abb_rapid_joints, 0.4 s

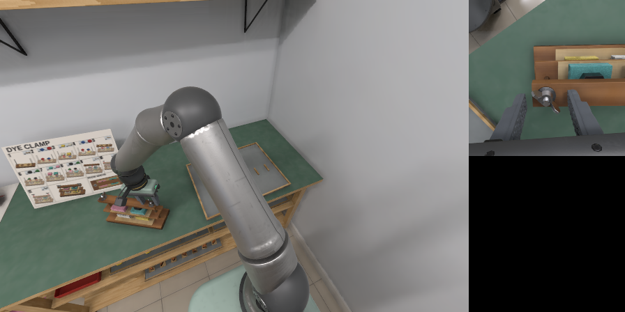R joints -14 37 24 103 -20 44 -104, 479 276 914, 0 0 -100, 46 89 0, 47. Torso joints 537. Base. Camera 7 118 1550, 64 -28 -72, -39 -92 0
MoveAbsJ [-14.3,36.9,23.7,102.9,-20.3,44.3,-104.4], vmax, fine, tool0;
g_MoveTo 46.6;
Set_torso [537.1];
Set_base [0.0,0.0,0.0];

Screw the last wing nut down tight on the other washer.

MoveAbsJ [-10.3,38.3,29.2,102.8,-25.2,45.4,-123.0], vmax, fine, tool0;
